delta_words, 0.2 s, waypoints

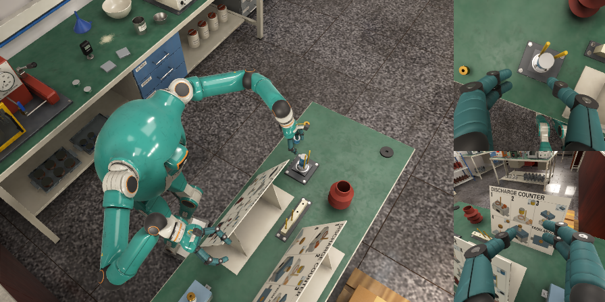R -103 1194 446, 87 44 -22, -24 -1 -97, 42, tips 0 -30 145, 12 30 147, -12 29 146. L 194 1389 984, 32 94 -6, -33 5 -94, 57, tips 0 38 146, 12 -36 147, -12 -36 147. Base. Camera 1531, -7 82 57, 100 8 0

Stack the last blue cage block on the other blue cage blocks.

R right 0 tipaway 0 close 1t500499500i500500500m500500500 L left 11 down 8 away 27 tipnear 2 ccw 7 tipright 6 open 1t500500500i500500500m500499500 B500500500
